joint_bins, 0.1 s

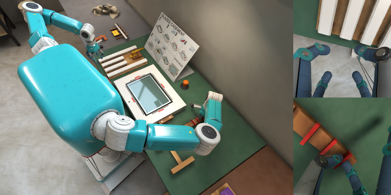R joints 59 57 -74 71 -96 69 -142, 521 -390 26, 1 0 -100, 98 -20 1, 2, tips 0 -7 123, 94 0 111, 0 8 123, -96 0 109. L joints 32 92 -52 133 -102 71 11, 293 388 105, 1 -1 -100, 75 -66 1, 58, tips 0 36 123, 35 0 123, 0 -36 123, -35 0 123. Torso joints 536. Base. Camera -37 -491 967, 36 39 -85, 74 -67 1

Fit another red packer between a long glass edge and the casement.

128 128 128 128 128 128 128 0 128 129 128 126 128 130 128 127 128 130 128 129 128 128 128 128 128 128 128 117 128 128 128 128 128 128 128 128 128 128 128 128 128 128 128 128
